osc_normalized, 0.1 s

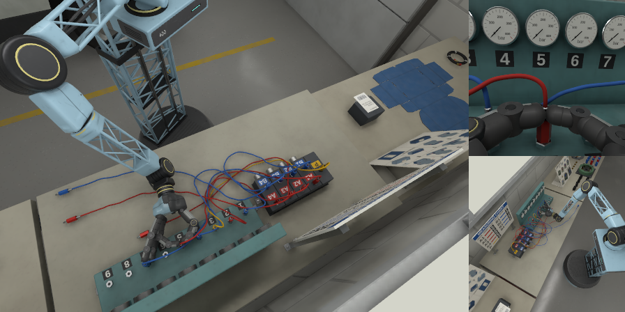R 650 -599 98, 82 -58 -2, -58 -82 0, 0, tips 0 -14 158, 30 107 171, 0 9 161, -30 102 173. Base. Camera 796 -588 907, -19 40 -89, 84 54 6

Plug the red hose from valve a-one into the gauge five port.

[0.000, 0.000, 0.000, 0.000, 0.000, 0.000, 0.71, 0.000, -0.024, 0.004, 0.000, 0.013, -0.010, 0.000, 0.033, 0.006, 0.000, 0.011, -0.009, 0.000, 0.000, 0.000]
